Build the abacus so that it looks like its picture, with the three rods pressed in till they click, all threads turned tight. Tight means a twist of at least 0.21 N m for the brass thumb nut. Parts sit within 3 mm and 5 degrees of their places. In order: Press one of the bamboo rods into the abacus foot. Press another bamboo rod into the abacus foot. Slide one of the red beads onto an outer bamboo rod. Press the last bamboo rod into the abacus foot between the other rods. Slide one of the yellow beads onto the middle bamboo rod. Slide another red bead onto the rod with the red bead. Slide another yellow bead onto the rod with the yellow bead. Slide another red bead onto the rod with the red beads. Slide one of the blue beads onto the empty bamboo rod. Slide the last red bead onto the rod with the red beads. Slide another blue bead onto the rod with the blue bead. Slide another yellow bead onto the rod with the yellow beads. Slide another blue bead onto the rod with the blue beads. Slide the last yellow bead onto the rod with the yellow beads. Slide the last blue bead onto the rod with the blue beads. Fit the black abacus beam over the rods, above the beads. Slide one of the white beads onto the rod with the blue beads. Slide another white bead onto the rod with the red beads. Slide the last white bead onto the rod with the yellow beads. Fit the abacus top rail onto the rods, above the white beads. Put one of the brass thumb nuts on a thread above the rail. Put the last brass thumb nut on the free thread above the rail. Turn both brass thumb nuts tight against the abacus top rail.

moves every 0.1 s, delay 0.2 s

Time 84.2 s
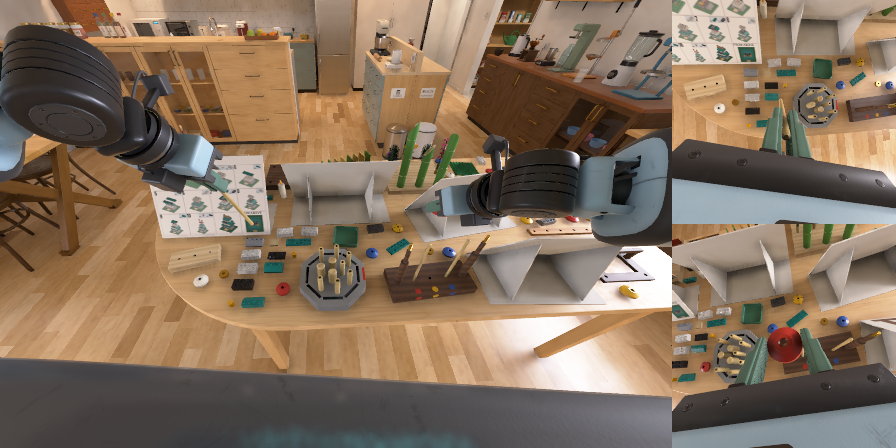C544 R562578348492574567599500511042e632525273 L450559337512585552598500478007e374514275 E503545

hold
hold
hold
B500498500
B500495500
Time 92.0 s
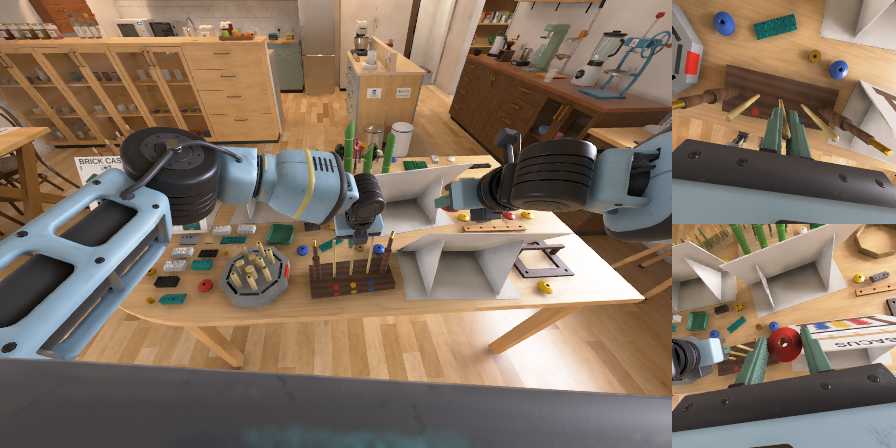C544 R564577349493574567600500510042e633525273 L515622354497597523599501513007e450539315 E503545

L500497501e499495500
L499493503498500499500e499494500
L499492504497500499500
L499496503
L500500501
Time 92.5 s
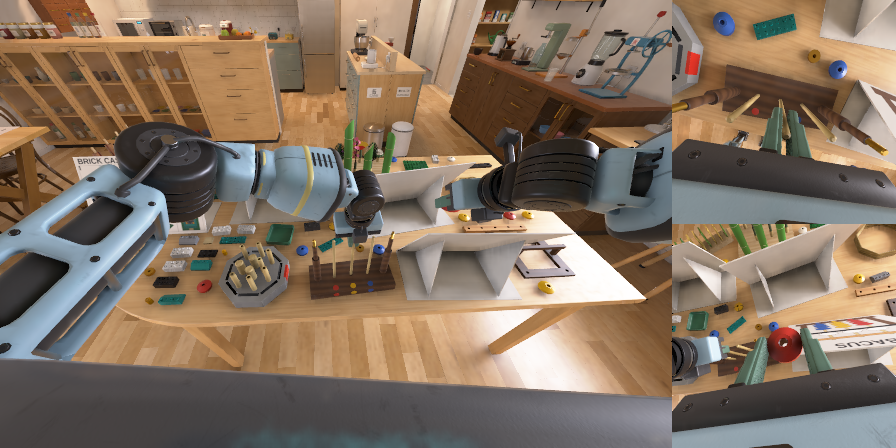C544 R564577348493574567599500510042e633525272 L515620354497598521599500513007e450537314 E503545

L501503500
L501506500
L500508500
L500508500
hold
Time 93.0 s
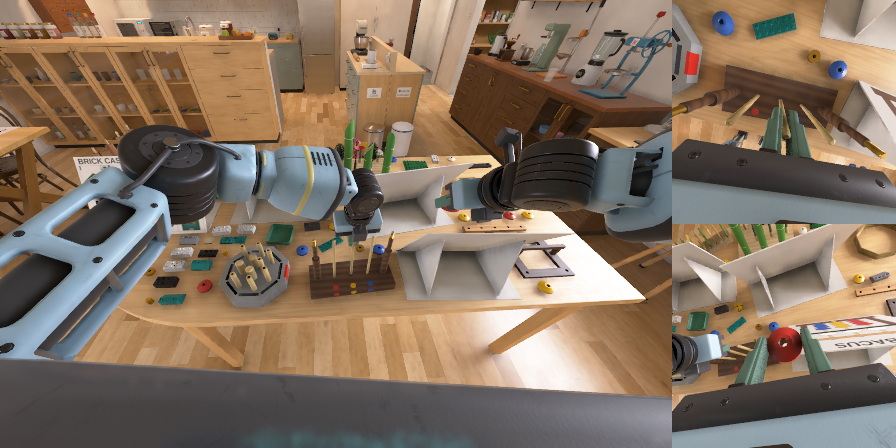C544 R564577348493574567600500510042e633525272 L515621355497598520599500513007e450538315 E503545

hold
L500500501
hold
hold
L499503500
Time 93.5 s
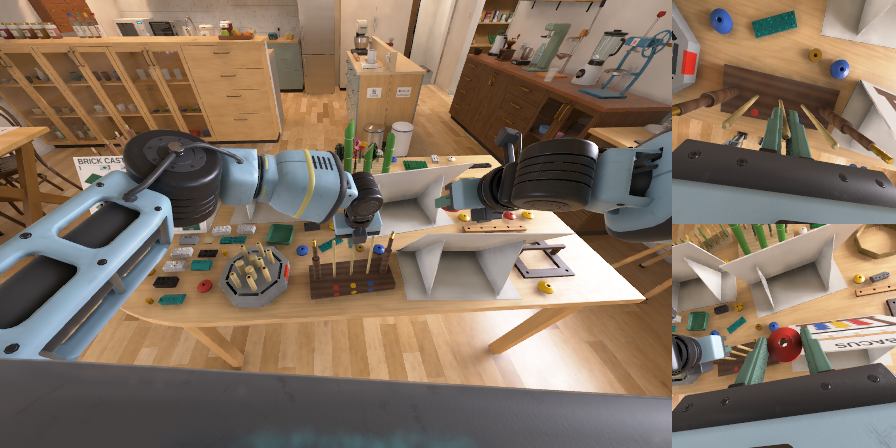C544 R564577348493574567600500510042e633525272 L515623355497598520599500513007e451540315 E503545

L499507501
L500509501
L500508500
L500508500
L500508500
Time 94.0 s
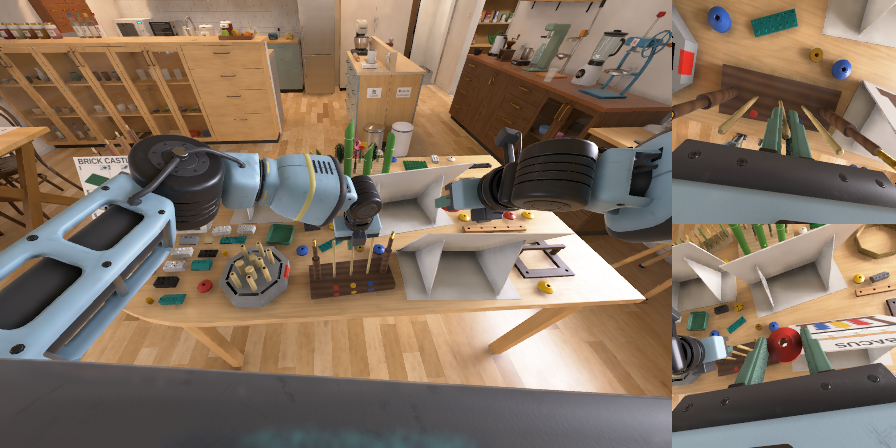C544 R564577348493574567600500510042e633525272 L515625355498598520599500513007e451541315 E503545

L500510500
L499512500
L499512501
hold
hold
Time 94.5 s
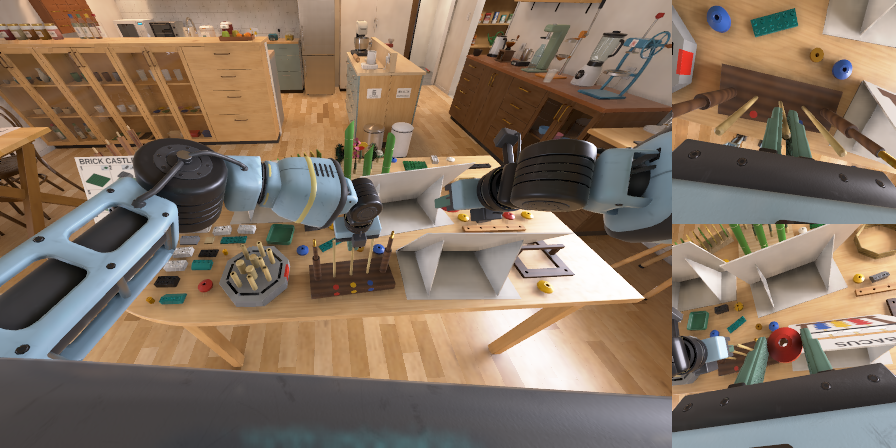C544 R564577349493574567600500510042e633525273 L515626356497598521599500513007e451543315 E503545

hold
L499509501
L499505501
L499502501
L500499501
L500498501
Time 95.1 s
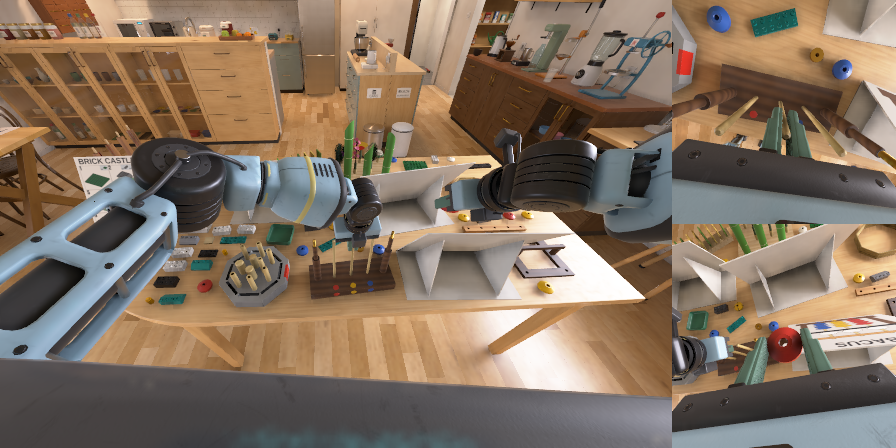C544 R564577348493574567600500510042e633525272 L515626355497598520599500513007e451542315 E503545

hold
hold
hold
L500500499
L500501499500500500515
hold
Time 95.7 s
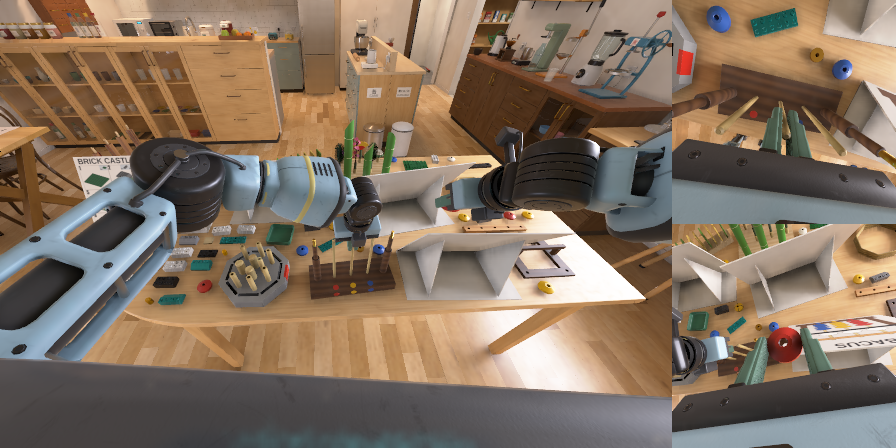C544 R564577348493574567600500510042e633525272 L515626355498598520599500513007e451542315 E503545

hold
hold
L500497500
L500479500e499485499
L499460500e494473499
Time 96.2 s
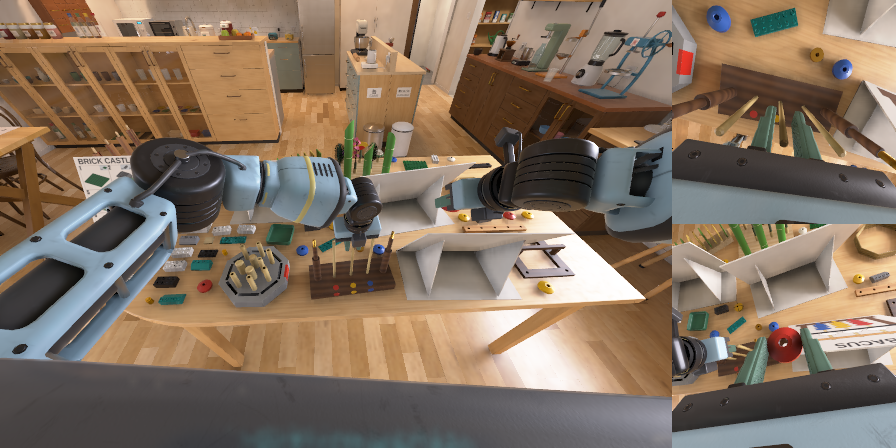C544 R564577348493574567600500510042e633525272 L515626355498598520599500513022e451542315 E503545

L494453500501501500500e487469499
R497504499 L486460498503502500538e479472499
R480509499501500500500 L472466499507504500500e465471497
R461518498502499500500 L460474498509506500500e454472494
R451524497 L452479498510507500500e449475491
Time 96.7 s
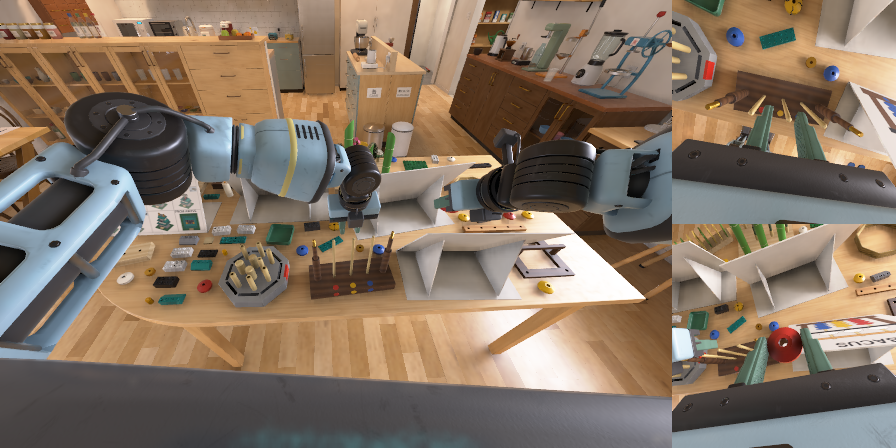C544 R563578348493574567600500510042e632525272 L510606355498597524599499511036e445530314 E503545

R451524497502499500500 L452479499511506500500e449478487
R452523497502499501500 L454478499511506500500e448480483
R453524496502499501500 L454479498511506500500e449484480
R453525496502499501500 L454479498511507500500
R452523497 L454478498511507500500
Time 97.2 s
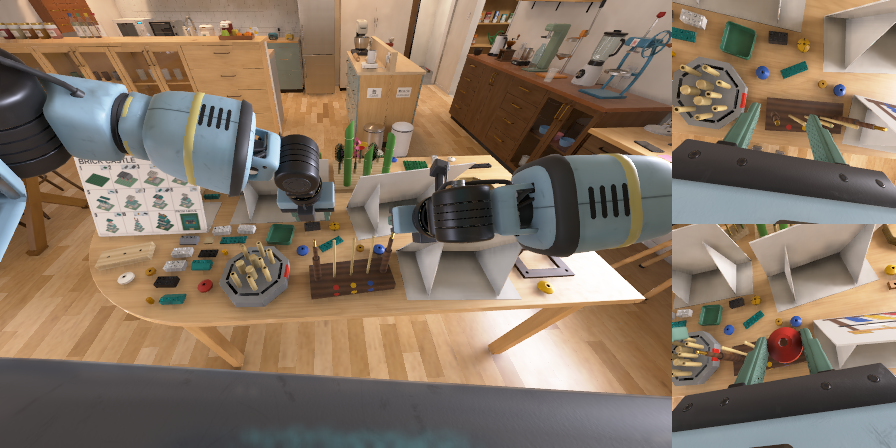C544 R538590347492572569599500511042e616528291 L486594354503590543600498498060e419517308 E503545

R452523497502499500500 L454478498510506500500
R452523497502498500500 L453478498510506500500
R453524496502498501500 L454478498511506500500e449503461
R456522496 L457480497511506500500e454511461
R473513497 L474487498506504500500e471512475
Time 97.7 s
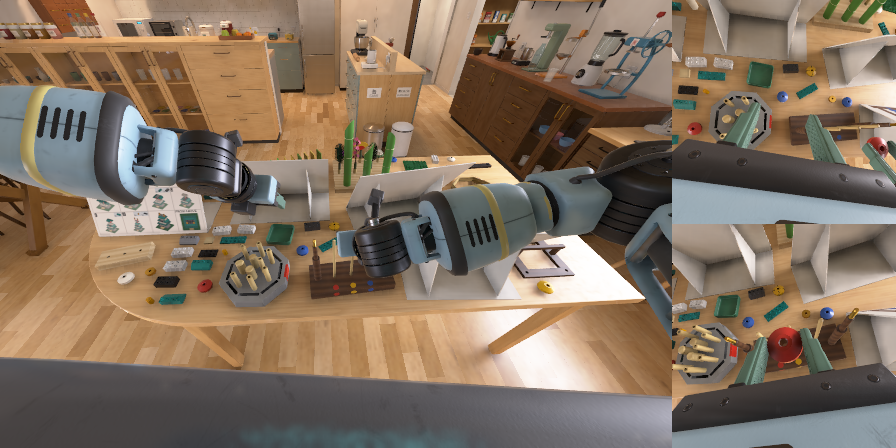C544 R512603345490569571599500514042e592538305 L461582353509579560599499486060e391514293 E503545

R491504499501500500500 L491495500502501500500
L501500501
hold
hold
hold
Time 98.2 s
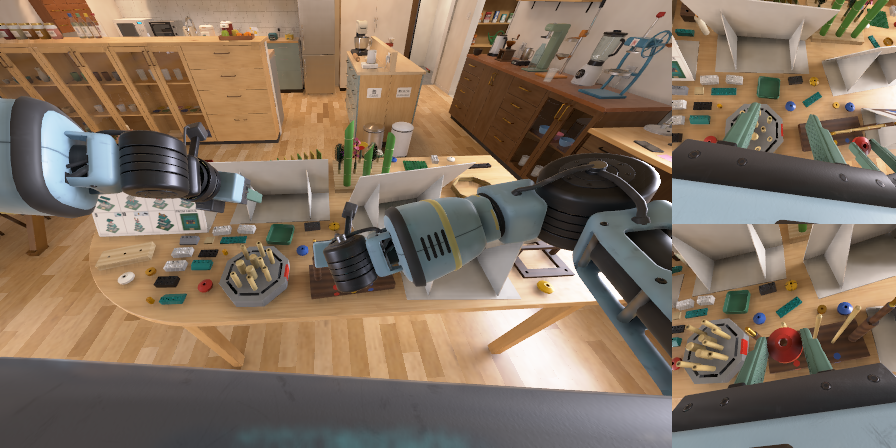C544 R503608345490568573599500514042e580543309 L451577353512574566598500481060e377517282 E503545

R498500500 L499501500
R498500500 L499501500
hold
hold
R498501519
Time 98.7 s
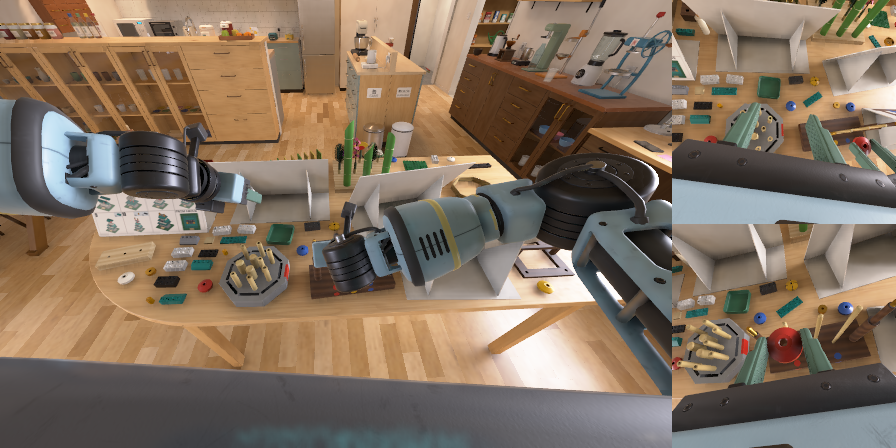C544 R502608345490568572599500514042e579544309 L451577353512574566598500481060e378518282 E503545

R496504535
R497510527
R499518509
R500532501
R500548498
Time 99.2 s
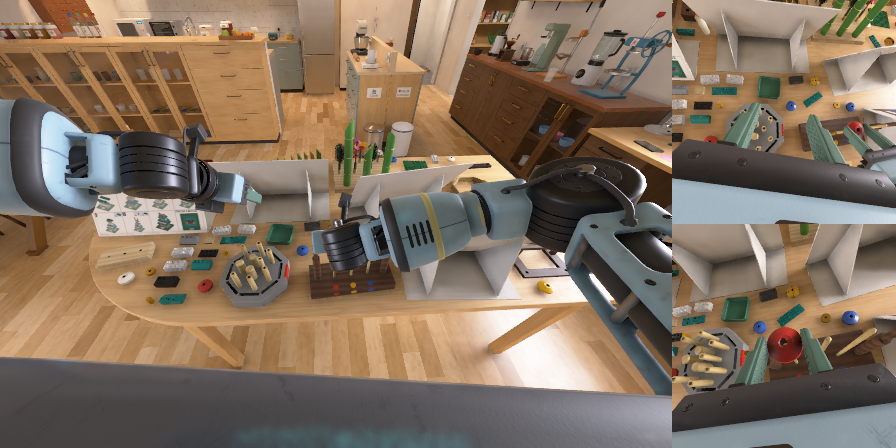C544 R501611354490568572599500514042e578545309 L451577353512574566598500481060e378518282 E503545

R500558501
R500553501
R500553500e489531496
R500552500
R500548500
